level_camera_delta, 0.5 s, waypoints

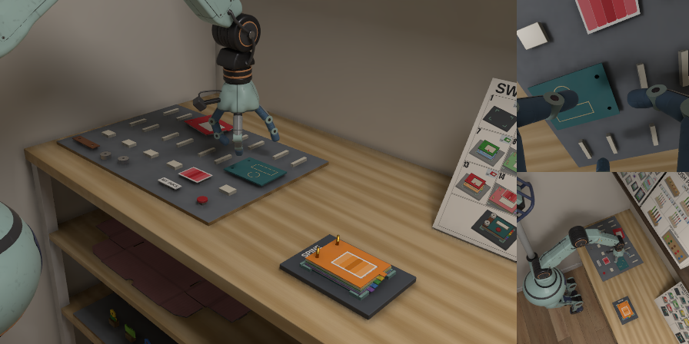R -29 514 1162, 4 100 1, 2 -1 100, 92, tips 0 -36 137, 32 18 138, -77 45 143. Base. Camera 580, 1 44 90, 100 -2 0

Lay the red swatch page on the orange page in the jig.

R411512676501488498499t500500500i500500501m500500500
